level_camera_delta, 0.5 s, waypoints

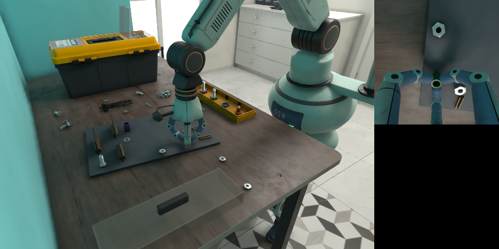R -5 432 595, 0 100 0, -3 0 100, 13, tips 0 -15 132, 13 7 132, -12 7 132. Base. Camera 453, -1 53 85, 100 1 0

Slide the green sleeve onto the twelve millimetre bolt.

R501458504500500500487t500503498i496498497m504498497 B501500500
